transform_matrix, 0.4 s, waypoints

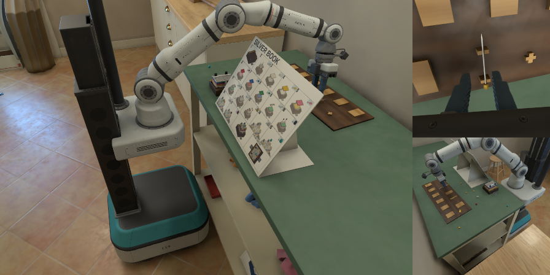R 680 -228 904, -12 -22 -97, 8 -97 21, 28. Base. Camera -38 -1033 1506, 23 73 -64, 95 -31 -1
matrix: 0.989 0.081 -0.125 0.680 0.052 -0.974 -0.220 -0.228 -0.140 0.211 -0.967 0.904; gripper: 0.028
base: 0.000 0.000 0.000

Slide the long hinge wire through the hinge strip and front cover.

matrix: 0.988 0.093 -0.120 0.682 0.063 -0.971 -0.229 -0.229 -0.137 0.219 -0.966 0.899
